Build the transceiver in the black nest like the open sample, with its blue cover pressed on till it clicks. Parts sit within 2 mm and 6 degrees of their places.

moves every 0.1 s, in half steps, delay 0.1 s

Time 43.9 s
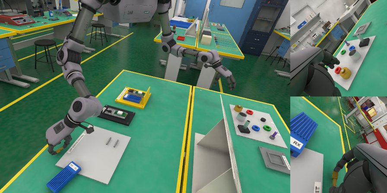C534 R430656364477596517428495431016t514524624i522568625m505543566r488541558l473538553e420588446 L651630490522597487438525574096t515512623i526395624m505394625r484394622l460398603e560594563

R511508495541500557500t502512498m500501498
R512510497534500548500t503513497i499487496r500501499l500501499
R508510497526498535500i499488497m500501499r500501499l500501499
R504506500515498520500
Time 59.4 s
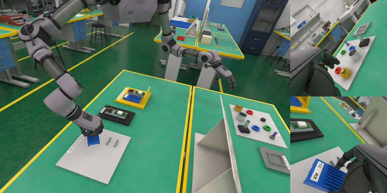C534 R463646382500600504598500520027t514517624i523574625m505545563r488542556l472540551e396562429 L651630490522597486438524574096t515512623i526395624m505394625r484394622l460398603e561594563

R537500600500444498500
R537500600500444498500
R539500600500446498500
R539500602498444498500
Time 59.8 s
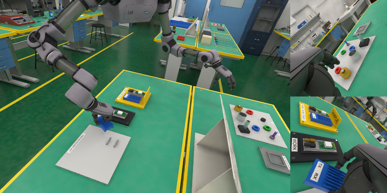C534 R471646403499600502582499557028t514517624i523574625m505545563r488542556l472540551e398571438 L651630490522597486438524574096t515512623i526395624m505394625r484394622l460398603e561594563

R538502598498446498500
R533504589500452500500
R527506571500462500500
R520508548500472500500
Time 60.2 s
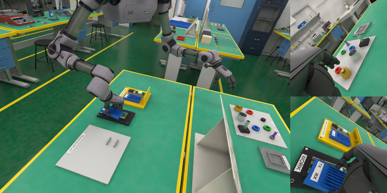C534 R478646424500600500555500584028t514516624i523574625m505545563r488542556l472540551e410586455 L651630490522597487438524574096t515512623i526395624m505394625r484394622l460398603e561594563

R511508527500484500500
R505506509
hold
hold
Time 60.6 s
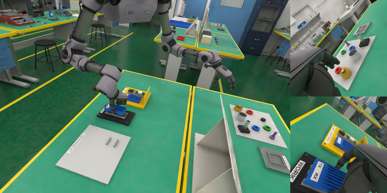C534 R481648431500600500543500590028t514516624i523574625m505545563r488542556l472540551e418591464 L651630490522597486438525574096t515512623i526395624m505394625r484394622l460398603e561594563

R500500500t505525495r500501499
hold
hold
R500506502
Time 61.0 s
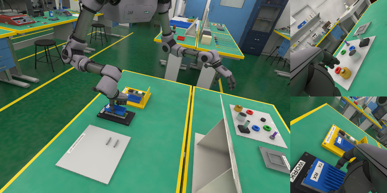C534 R481648431500600500543500590028t514516624i523574625m505545563r488543555l472540551e418592464 L651630490522597486438525574096t515512623i526395624m505394625r484394622l460398603e561594563

R500510502500502500500
R502514504500504500500
R500516502
R500512502
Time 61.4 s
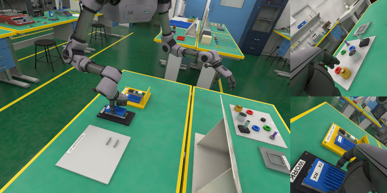C534 R481651431500600500545500589028t515516624i523574625m505545563r488543555l472540551e419592465 L651630490522597486438525574096t515512623i526395624m505394625r484394622l460398603e561594563

R500508500
R500508500
R500508500
R500506500
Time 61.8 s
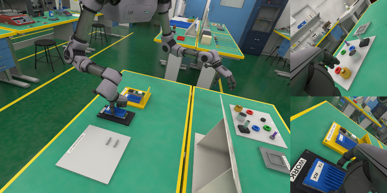C534 R481653431500600500545500589028t514516624i523574625m505545563r488543555l472540551e420592465 L651630490522597486438525574096t515512623i526395624m505394625r484394622l460398603e561594563

R500506500
R500508500
R500508500
R500508500
R500510500
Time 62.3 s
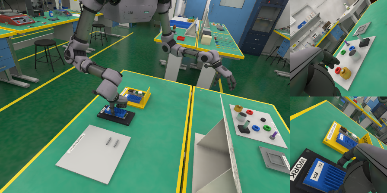C534 R481653431500600500545500589027t515517624i523574625m505545563r488543555l472540551e420593466 L651630490522597486438525574096t515512623i526395624m505394625r484394622l460398603e561594563

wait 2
R500504500
R500500500
R500498500
R500496500
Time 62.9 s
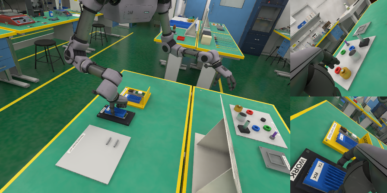C534 R481653431500600500545500589027t515517624i523574625m505545563r488543555l472540551e420593466 L651630490522597486438525574096t515512623i526395624m505394625r484394622l460398603e561594563

R500496500
hold
hold
R500502500t503519497i498482496
R500504500t501506499i499494499
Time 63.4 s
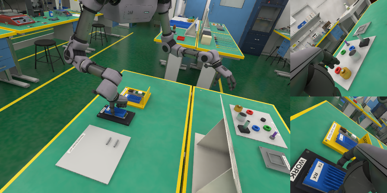C534 R481653431500600500545500589028t515516624i523574625m505545563r488543555l472540551e420593466 L651630490522597486438525574096t515512623i526395624m505394625r484394622l460398603e561594563

R500504500t500499500i500501500
hold
Rt500499500
R500500500i500501500
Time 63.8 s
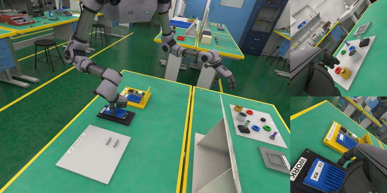C534 R481653431500600500545500589030t514515624i523576625m505545563r488543555l472540551e420593466 L651630490522597486438525574096t515512623i526395624m505394625r484394622l460398603e561594563

Rt500497500i500502500
R500496500t501494500i501507500m500499503r500499503l500499502
R500492500t501491500i501510500m500499507r500498506l500499504
R500486500t501491500i501511500m500499509r500498508l500499505
R500474498t500494500r500498506l500499505
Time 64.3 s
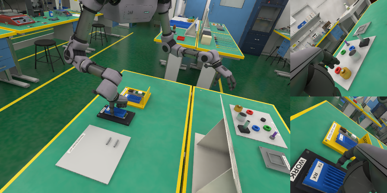C534 R481653431500600500545500589037t515511624i524580625m505544564r488542557l472539552e420593466 L651630490522597486438525574096t515512623i526395624m505394625r484394622l460398603e561594563

R498460496i500503500m500500504r500499504l500499504
R495444489m500500503r500500503
R487436477r500500502
R484432466l500500501
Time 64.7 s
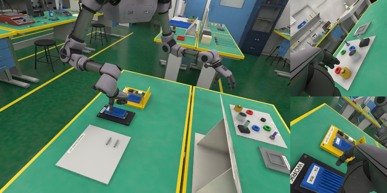C534 R481645430500600500545500589048t515503624i524589625m505543573r489540565l473538559e415590462 L651630490522597486438525574096t515512623i526395624m505394625r484394622l460398603e561594563

R481434460
R486440467
R492452481
R495468493
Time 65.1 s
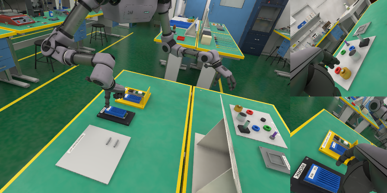C534 R477631423500600500545500589048t515503624i524589625m505543574r489540566l473538560e403578444 L651630490522597486438525574096t515512623i526395624m505394625r484394622l460398603e561594563

R498480498
hold
R500498502
hold
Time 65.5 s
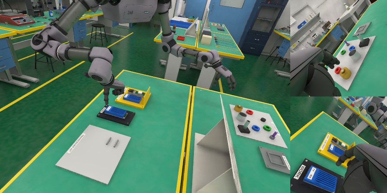C534 R477626422500600500545500589048t515503624i524589625m505543574r489540566l473538560e399572438 L651630490522597486438525574096t515512623i526395624m505394625r484394622l460398603e561594563

hold
hold
hold
hold
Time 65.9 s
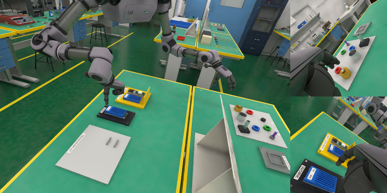C534 R477626423500600500545500589048t515503624i524589625m505543574r489540566l473538560e399572439 L651630490522597486438525574096t515512623i526395624m505394625r484394622l460398603e561594563

hold
hold
hold
hold
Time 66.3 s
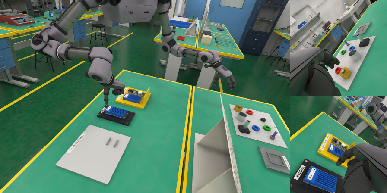C534 R477626423500600500545500589048t515503624i524589625m505543574r489540566l473538560e399572439 L651630490522597486438525574096t515512623i526395624m505394625r484394622l460398603e561594563

done
